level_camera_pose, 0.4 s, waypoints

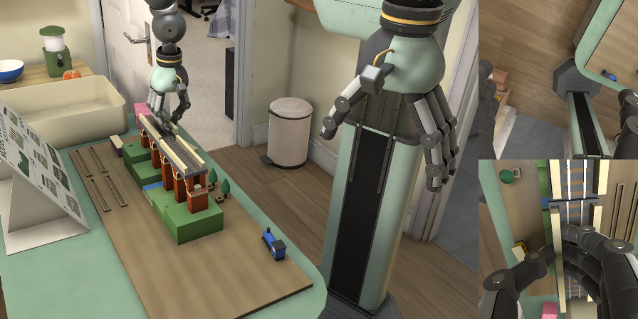R -161 533 1037, -5 100 -2, -86 -5 -50, 2, tips 0 -10 144, 23 9 146, 0 10 146, -23 9 147. L 181 285 491, 0 100 0, -76 0 65, 126, tips 0 76 145, 23 -74 147, 0 -74 147, -23 -74 147. Base. Camera 729, 1 53 85, 100 -2 0
R460633509495600498414495450002t500500500i500500500m500500500r500500500 L545571373500600500424500565126t500500500i500500500m500500500r500500500 B500500500

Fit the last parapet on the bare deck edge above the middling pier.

R460634509494600498413494451000t500518491i500488495m500489495r500488495
